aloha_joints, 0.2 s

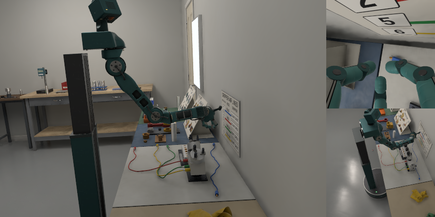R joints -5 28 67 73 -52 100, 658 199 153, 42 49 -77, -40 -66 -64, 19, tips 0 -18 152, 15 9 152, -15 9 153. Torso joints 747. Base. Camera 158 -1512 646, 10 97 -20, 99 -12 -6
[-0.087, 0.490, 1.167, 1.270, -0.899, 1.746, 0.13, 0.000, -0.018, 0.152, 0.015, 0.009, 0.152, -0.015, 0.009, 0.153, 0.747, 0.000, 0.000, 0.000]

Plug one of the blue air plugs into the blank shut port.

[-0.087, 0.490, 1.180, 1.259, -0.903, 1.762, 0.12, 0.000, -0.018, 0.153, 0.015, 0.009, 0.152, -0.015, 0.009, 0.153, 0.722, 0.000, 0.000, 0.000]
